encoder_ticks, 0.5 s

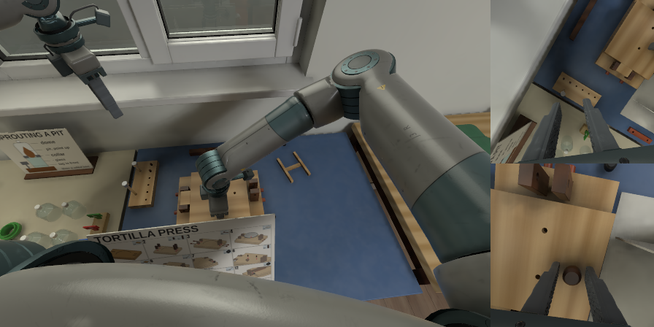R joints 85 -8 -120 110 -110 62 17, 357 139 77, 2 7 -100, -95 -31 -4, 42. L joints 103 74 -94 118 97 -96 10, 484 432 347, 0 0 -100, -57 -82 0, 36. Torso joints 766. Base. Head 9 57. Camera 124 15 737, 53 9 -84, 16 -99 0
3013,1955,686,3300,798,2759,2236,42,3216,2885,979,3392,3149,960,2162,36,766,0,0,2048,2155,2697

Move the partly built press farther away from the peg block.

3060,1978,720,3339,842,2759,2226,42,3155,2928,965,3467,3110,1080,2110,97,764,0,0,2048,2155,2697
